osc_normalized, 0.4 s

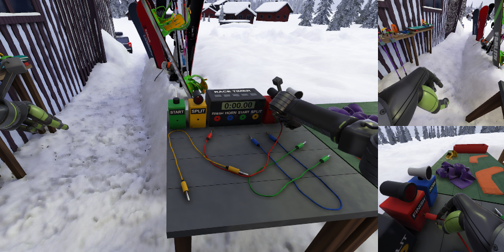R 719 -470 828, 62 0 -79, -3 -100 -2, 0, tips 14 36 125, 16 56 126, 6 44 74, -10 41 66, -21 39 59. L 587 309 950, 46 -46 -76, -71 -71 0, 17, tips 15 -24 124, 15 -69 126, 6 -43 75, -10 -40 66, -22 -39 60. Base. Camera 110 -10 1220, 84 -10 -54, -11 -99 0

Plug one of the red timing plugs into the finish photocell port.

[0.062, 0.003, 0.003, 0.000, 0.000, 0.000, 1.00, 0.006, 0.108, -0.050, 0.018, -0.101, -0.049, 0.001, 0.000, -0.029, 0.000, 0.000, -0.026, 0.005, 0.003, -0.026, -0.006, 0.002, 0.002, 0.000, 0.000, 0.000, 0.63, 0.000, 0.000, 0.000, 0.000, 0.000, 0.000, 0.000, 0.000, 0.000, 0.000, 0.000, 0.000, 0.000, 0.000, 0.000, -0.001, 0.000, -0.001]
